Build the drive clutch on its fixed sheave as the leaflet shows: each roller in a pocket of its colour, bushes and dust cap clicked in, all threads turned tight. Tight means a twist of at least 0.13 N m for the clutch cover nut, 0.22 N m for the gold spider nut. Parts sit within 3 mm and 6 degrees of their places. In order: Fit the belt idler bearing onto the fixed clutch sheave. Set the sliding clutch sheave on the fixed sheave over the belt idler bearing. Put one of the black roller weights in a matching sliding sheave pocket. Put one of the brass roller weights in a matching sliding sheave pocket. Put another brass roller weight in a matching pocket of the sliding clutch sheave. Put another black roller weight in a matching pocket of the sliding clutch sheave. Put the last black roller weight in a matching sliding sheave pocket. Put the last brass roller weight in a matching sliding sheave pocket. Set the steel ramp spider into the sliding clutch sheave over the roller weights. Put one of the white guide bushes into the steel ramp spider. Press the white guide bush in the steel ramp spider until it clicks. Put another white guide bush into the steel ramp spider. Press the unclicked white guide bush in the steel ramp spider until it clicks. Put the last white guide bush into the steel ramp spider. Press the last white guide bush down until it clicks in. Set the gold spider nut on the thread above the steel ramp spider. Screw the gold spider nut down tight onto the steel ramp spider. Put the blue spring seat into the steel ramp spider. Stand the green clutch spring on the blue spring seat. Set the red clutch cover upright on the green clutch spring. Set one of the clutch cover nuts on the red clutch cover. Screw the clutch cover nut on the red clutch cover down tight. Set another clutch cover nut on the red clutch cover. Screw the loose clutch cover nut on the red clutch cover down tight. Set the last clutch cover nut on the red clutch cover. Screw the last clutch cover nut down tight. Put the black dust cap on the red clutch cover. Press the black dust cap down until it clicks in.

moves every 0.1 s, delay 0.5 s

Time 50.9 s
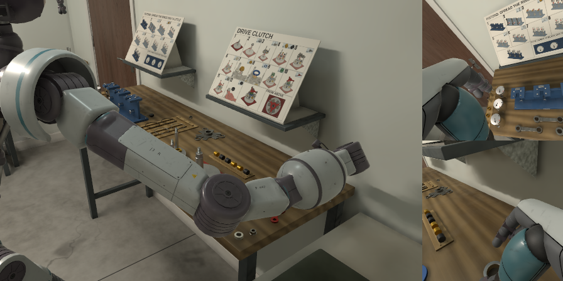C525 R573662518439577520528497596037t521519653i521597655m509555592e508624421 L324542674501600500460500408119t521514652i530370654m506370654e250574610

Rt501473499i508523500m499551556
Rt501476497i509518498m501565543
Ri506512497m502559519
Ri504507498m502532502
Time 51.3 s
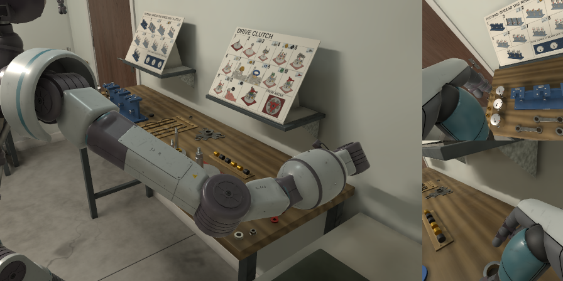C525 R573663518439576520528497596041t521516654i522601656m509554597e508624421 L324542674501600500460500408119t521514652i530370654m506370654e250574610

Rm501514500
Ri501500500m500499500
R500499500500499498500t500504501i500492501m500493500
R500498500500497494500t500507501i500489501m500489500
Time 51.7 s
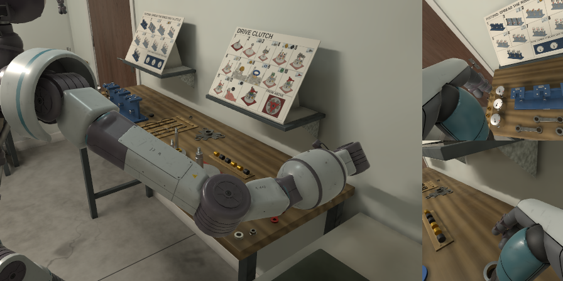C525 R574663518439576520528497596113t522488652i532626655m508616655e508624421 L324542674501600500460500408119t521514652i530370654m506370654e250574610

R500496500499494489500t499510501i500488500m500489500
R500496499498492486500t499510500i500490500m500489500
R500494500498491484500t500511500i500490500m500489500
R500495500498491484500t500511500i500490500m500489500e499491491
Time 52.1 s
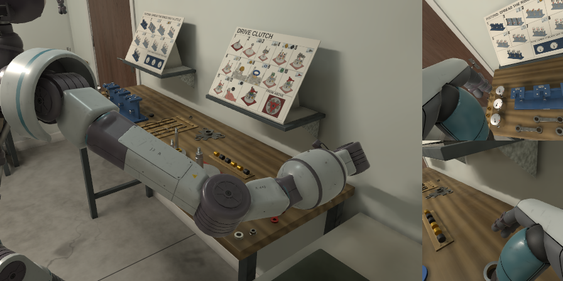C525 R574662518439577520528497596119t522487652i534627654m509625654e508624421 L324542674501600500460500408119t521514652i530370654m506370654e250574610

R500495499498491483500t500511500i500489500m500489500e499492491
R500496499498491483500t500511500i500489500m500489500e498494491
R499495499499491484500t500511500i500495500m500495500e498496491
R499496499499491484500t500510500i500495500m500495500
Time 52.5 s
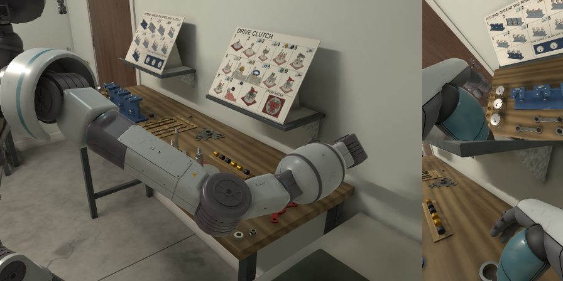C525 R574661518452587513518495598092t521500653i534612655m509611654e508622419 L324542674501600500460500408119t521514652i530370654m506370654e250574610

R499495499498491484500t500501500i500498500m500499500
R499496499498491484500t500503500i500495500m500496500
R499497499498492487500t500501500i500498500m500499500
R500498500499494490500t500501500
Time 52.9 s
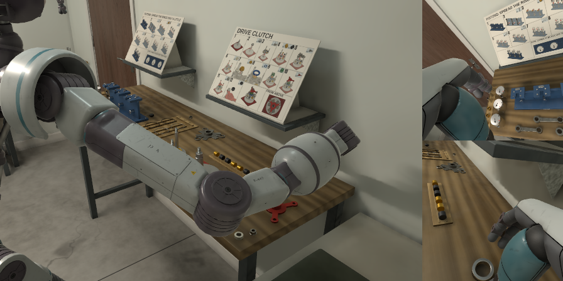C525 R575660517476597506502495600064t521515653i534600655m509599654e508619415 L324542674501600500460500408119t521514652i530370654m506370654e250574610

R500498500500497494500t500506500i500497500m500498500
R500500500500499497500t500501500i500501500m500501500
Rt500501500i500501500m500501500
hold
